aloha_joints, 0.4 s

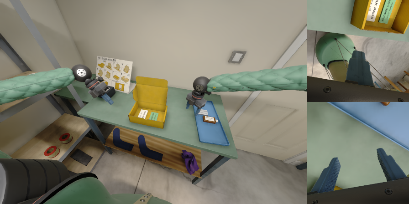R joints 105 35 -118 114 -86 67 -65, 684 -82 937, -1 0 -100, -64 -77 0, 66. L joints 109 95 -110 130 114 -69 35, 508 412 1035, 3 -54 -84, 6 -84 54, 0. Torso joints 684. Base. Head 17 41. Camera 141 28 1450, 71 22 -67, 29 -96 0
[1.897, 1.650, -1.923, 2.275, 1.984, -1.213, 0.609, 0.00, 1.839, 0.603, -2.063, 1.985, -1.495, 1.172, -1.141, 0.60, 0.684, 0.000, 0.000, 0.000, 0.299, 0.721]

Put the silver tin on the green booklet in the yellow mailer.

[1.898, 1.651, -1.922, 2.276, 1.985, -1.215, 0.609, 0.00, 1.833, 0.654, -2.103, 1.839, -1.465, 1.159, -0.761, 0.60, 0.683, 0.000, 0.000, 0.000, 0.300, 0.721]
